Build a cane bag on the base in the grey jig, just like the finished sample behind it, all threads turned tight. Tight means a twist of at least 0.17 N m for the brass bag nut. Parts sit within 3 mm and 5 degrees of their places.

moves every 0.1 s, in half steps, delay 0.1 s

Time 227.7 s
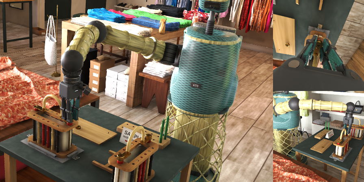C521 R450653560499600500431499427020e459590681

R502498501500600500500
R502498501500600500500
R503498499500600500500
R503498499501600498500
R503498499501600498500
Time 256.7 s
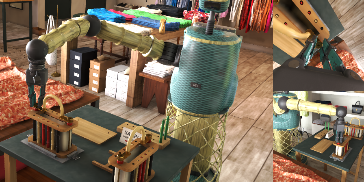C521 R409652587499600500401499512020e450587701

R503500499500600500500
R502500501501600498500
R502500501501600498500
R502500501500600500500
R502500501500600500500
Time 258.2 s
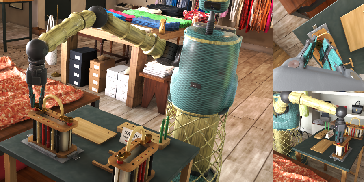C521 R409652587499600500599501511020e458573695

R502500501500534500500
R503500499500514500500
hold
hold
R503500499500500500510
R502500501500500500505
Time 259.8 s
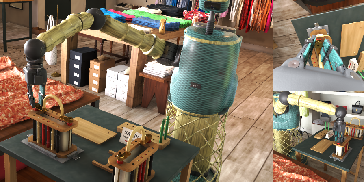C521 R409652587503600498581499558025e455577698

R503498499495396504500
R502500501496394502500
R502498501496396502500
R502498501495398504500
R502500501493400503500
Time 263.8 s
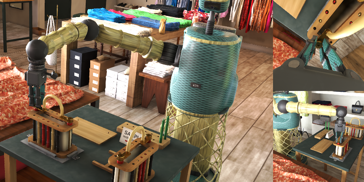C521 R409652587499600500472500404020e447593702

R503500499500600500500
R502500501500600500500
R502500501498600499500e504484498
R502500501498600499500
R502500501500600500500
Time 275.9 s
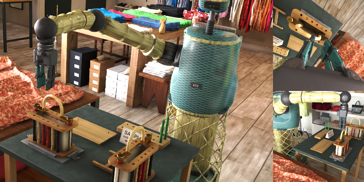C521 R421628580499600501403499526029e456578695

R535498477500406500500
R535498477500404500500
R535498477500404500500
R537498478500406500500
R537498478500406500500
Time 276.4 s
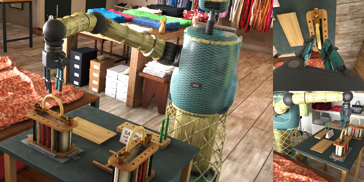C521 R431628573499600501421499439029e457580691

R537498478500404500500
R535498477500404500500
R534498479500406500500
R534498479500406500500
R537498478500404500500
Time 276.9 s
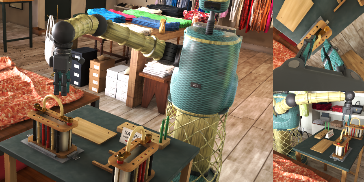C521 R440628567499600500500500400029e459582686

R538502477500404500500
R535516477500406500500
R531538481500416500500
R522568488500440500500
R513580491500464500500
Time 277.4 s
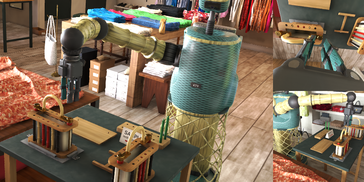C521 R449634561499600500575501434029e460586681

R505568496500484500500
R503546499
R503520502
hold
hold
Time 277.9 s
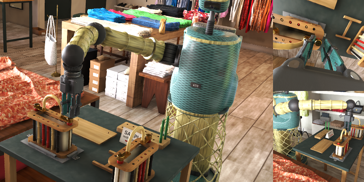C521 R450647561499600500582501443029e458592681

R499510497
R499522494500502500500
R500526496
R501520498500500500471
R502510501
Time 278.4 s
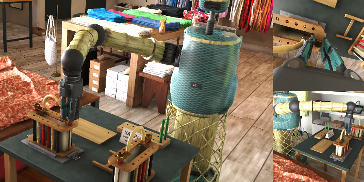C521 R450652560499600500582501442029e458594680

hold
hold
R502500501500504500500
R502500501500520500500
R502500501500540500500
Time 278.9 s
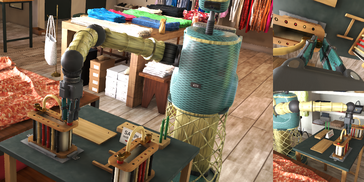C521 R450653560499600500580501440020e458595681

R502500501500566500500e507480497
R502500501500588500500
R502500501500594500500
R502500501501590498500
R502500501501580498500
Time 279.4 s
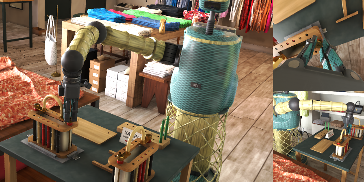C521 R450653560499600500521500402020e459591681

R502500501500568500500
R502500501500562500500
R502500501500560500500
R503500499500548500500
R503500499500532500500
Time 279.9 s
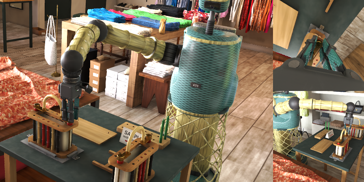C521 R450653560499600500460500408020e460589680

R503500499500524500500
R502500501500522500500
R502500501500520500500
R502500501500520500500
R503500499500522500500
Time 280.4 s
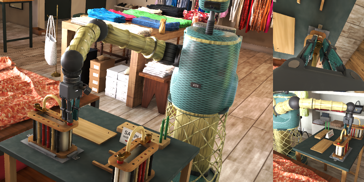C521 R450653560499600500441499419020e460588680

R503500499500522500500
R503500499500520500500
R502500501500520500500
R502500501500522500500
R502500501500522500500
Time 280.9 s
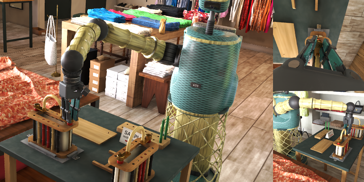C521 R450653560499600500427499432020e461587680

R503500499500522500500
R503500499500522500500
R503500499500520500500
R502500501501520498500
R502500501501522498500
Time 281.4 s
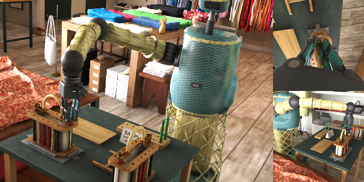C521 R450653560499600500415499448020e461586680

R502500501500522500500
R503500499500522500500
R501500498500522500500
R503500499500522500500
R502500501500522500500
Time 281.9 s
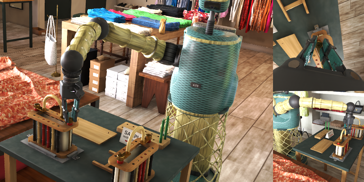C521 R450653560499600500406499465020e462585680

R502500501500522500500
R502500501500522500500
R503500499500536500500
R503500499500552500500
R503500499500560500500
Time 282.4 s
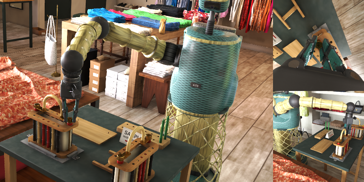C521 R450653560499600500400499492020e462584680

R502500501500562500500
R502500501500550500500
R502500501500534500500
R503500499500524500500
R503500499500522500500
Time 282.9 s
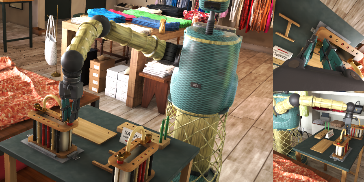C521 R450653560499600500406499534020e463582680

R503500499500522500500
R503500499500522500500
R502498501500492500500
R502498501500484500500
hold
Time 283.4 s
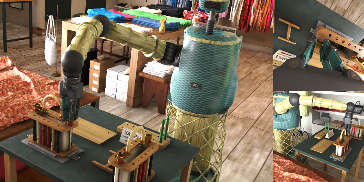C521 R450653560499600500409499541020e464581680

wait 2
R501498498500500500510
R501498498500500500506
hold
R502500501
R502494501
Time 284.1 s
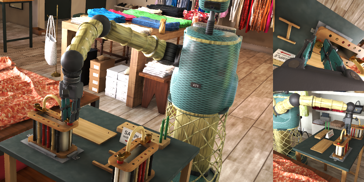C521 R450653560499600500409499541026e464582679

R500478500
R502456501
R502430501
R504412505500500500540
R510404511500500500540
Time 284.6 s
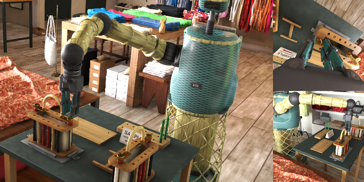C521 R450644560499600500409499541026e465578680

R520416529500500500540
R535442557502500501535
R545464575
R547472579
R542478569
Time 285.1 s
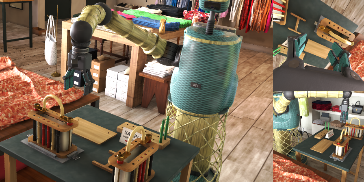C521 R457625572498600500409498541079e463567692

R532484551
R520490532
R509498515
R504500505
hold
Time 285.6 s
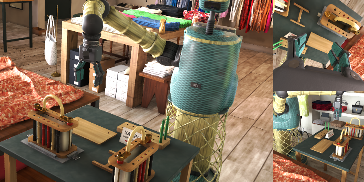C521 R464621584498600500409499541080e459563704

hold
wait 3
R501502498
hold
hold
R502498501
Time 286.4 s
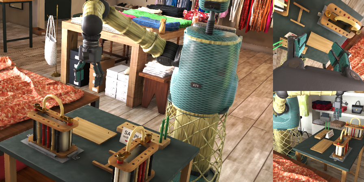C521 R464621584499600500409499541080e459564704

hold
hold
hold
hold
hold
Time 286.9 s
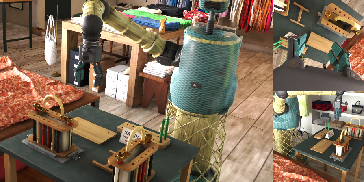C521 R464621584499600500409499541080e459564704

hold
hold
hold
hold
hold
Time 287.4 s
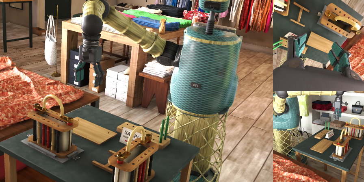C521 R464621584499600500409499541080e459564704

done
